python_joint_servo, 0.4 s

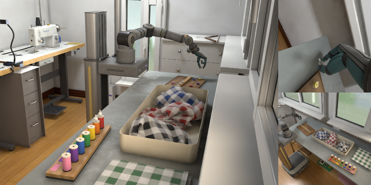R joints -78 80 -73 77 60 37 -7, 562 274 85, 8 -32 -94, 97 22 0, 4, tips 13 28 104, 13 52 105, 5 37 55. Torso joints 553. Base. Camera 721 -1848 580, -27 91 -32, 96 30 2
arm.servo_j([-1.360, 1.389, -1.279, 1.353, 1.051, 0.647, -0.114])
arm.gripper.move(0.004)
arm.move_thumb(0.013, 0.028, 0.104)
arm.move_index(0.013, 0.052, 0.105)
arm.move_middle(0.005, 0.037, 0.055)
torso.move(0.553)
base.move(0.000, 0.000, 0.000)

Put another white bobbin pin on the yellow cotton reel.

arm.servo_j([-1.361, 1.063, -1.286, 1.607, 1.105, 0.647, -0.314])
arm.gripper.move(0.000)
arm.move_thumb(0.014, 0.033, 0.103)
arm.move_index(0.014, 0.047, 0.104)
